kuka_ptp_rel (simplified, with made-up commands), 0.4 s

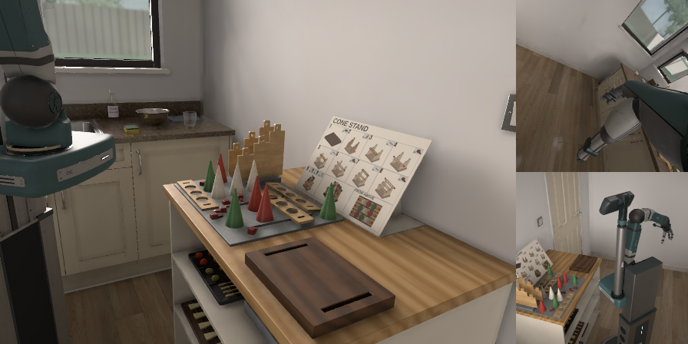R joints 82 2 113 28 0, 145 -493 372, 0 0 -100, 14 -99 0, 96, tips 15 -12 123, 21 106 124, 4 106 125. Torso joints 753. Base. Camera 695 -702 473, -17 94 -31, 98 19 4

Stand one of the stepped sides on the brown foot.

PTP_REL {A1 0.01, A2 -0.18, A3 -0.46, A4 0.65, A5 0.00}
SET_torso({t1 -25.9})
